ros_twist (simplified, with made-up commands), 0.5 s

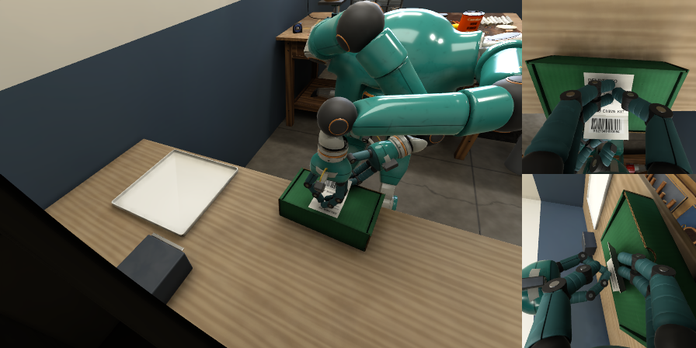R 465 -55 113, 56 -72 -40, -37 21 -90, 24, tips 0 -21 145, 12 20 146, -12 20 147. L 544 -65 95, -1 0 -100, -8 -100 0, 0, tips 0 13 142, 12 0 144, -12 0 144. Base. Camera 968 17 576, -63 -39 -67, -46 88 -8

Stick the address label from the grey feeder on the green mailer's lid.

right_twist: {linear: {x: 0.001, y: 0.000, z: -0.001}, angular: {x: 0.00, y: 0.00, z: 0.00}}
right_gripper: {position: 0.024}
right_thumb: {thumb_x: 0.000, thumb_y: 0.000, thumb_z: 0.000}
right_index: {index_x: 0.000, index_y: 0.000, index_z: 0.000}
right_middle: {middle_x: 0.000, middle_y: 0.000, middle_z: -0.002}
left_twist: {linear: {x: 0.000, y: 0.001, z: -0.035}, angular: {x: 0.00, y: 0.00, z: 0.00}}
left_gripper: {position: 0.000}
left_thumb: {thumb_x: 0.000, thumb_y: -0.060, thumb_z: -0.030}
left_index: {index_x: 0.000, index_y: 0.045, index_z: -0.027}
left_middle: {middle_x: 0.000, middle_y: 0.045, middle_z: -0.027}
cmd_vel: {linear: {x: 0.000, y: 0.000}, angular: {z: 0.000}}
